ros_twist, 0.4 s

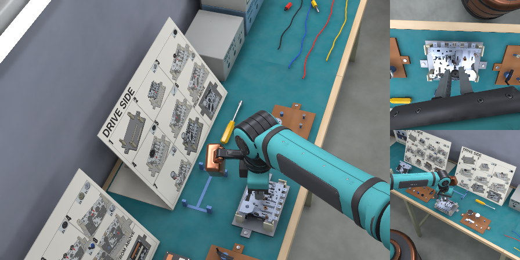R 597 -144 858, 0 1 -100, -54 84 1, 17. Camera 178 419 2014, 45 -42 -79, -77 -63 -10

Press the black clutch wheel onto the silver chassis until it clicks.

twist: {linear: {x: 0.001, y: 0.000, z: -0.030}, angular: {x: 0.00, y: 0.00, z: 0.00}}
gripper: {position: 0.013}
